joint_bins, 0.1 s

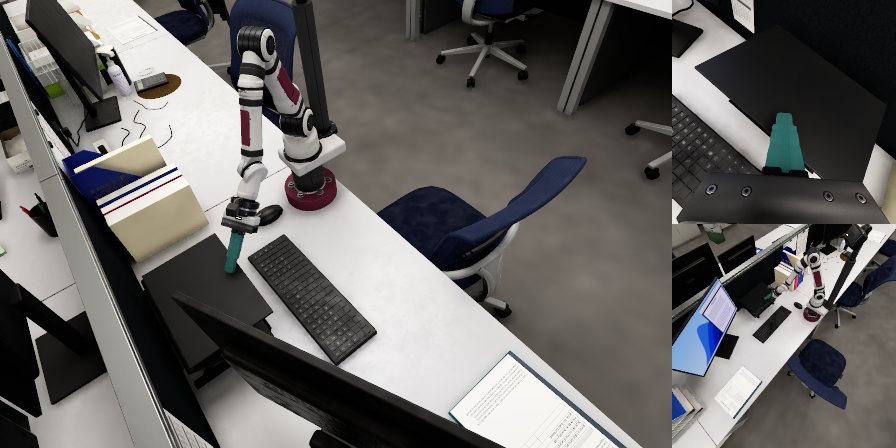R joints 54 15 137 24 -22 163, 237 -373 173, 34 -65 -68, -81 -57 14, 0. Camera 932 -444 1010, -57 32 -76, 59 80 -11

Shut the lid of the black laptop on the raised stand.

126 139 127 132 120 130 0
